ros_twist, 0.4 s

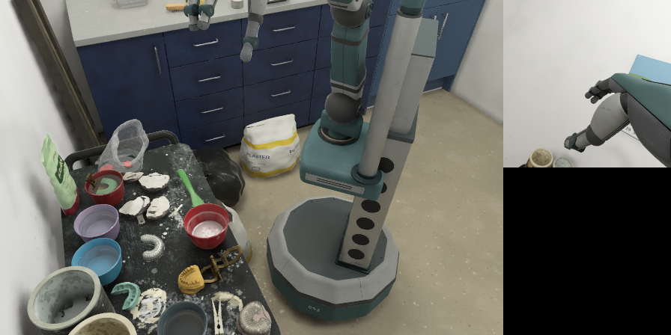R 167 604 1345, -2 74 -67, 38 63 68, 80, tips 15 0 124, 21 95 125, 4 94 125. Camera -53 1055 1563, 28 -68 -68, -93 -37 -1

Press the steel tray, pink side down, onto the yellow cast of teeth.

twist: {linear: {x: -0.015, y: 0.019, z: -0.063}, angular: {x: -0.11, y: 0.05, z: 0.03}}
gripper: {position: 0.080}
thumb: {thumb_x: 0.000, thumb_y: 0.000, thumb_z: 0.000}
index: {index_x: 0.000, index_y: 0.000, index_z: 0.000}
middle: {middle_x: 0.000, middle_y: 0.000, middle_z: 0.000}
